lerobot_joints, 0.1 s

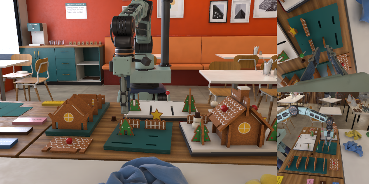R joints -2 57 -14 53 12 73 -93, 687 -41 120, -1 0 -100, 99 -11 -1, 25. Torso joints 351. Base. Camera 1530 52 382, -97 -5 -24, -5 100 -1
{"j1.pos": -2.5, "j2.pos": 56.6, "j3.pos": -14.0, "j4.pos": 52.6, "j5.pos": 12.4, "j6.pos": 72.6, "j7.pos": -93.1, "grip.pos": 18, "t1.pos": 351.3, "forward.pos": 0.0, "left.pos": 0.0, "turn_left.pos": 0.0}

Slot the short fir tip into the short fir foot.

{"j1.pos": -2.0, "j2.pos": 58.6, "j3.pos": -13.8, "j4.pos": 49.4, "j5.pos": 12.5, "j6.pos": 73.0, "j7.pos": -92.9, "grip.pos": 18, "t1.pos": 351.4, "forward.pos": 0.1, "left.pos": 0.1, "turn_left.pos": 0.0}
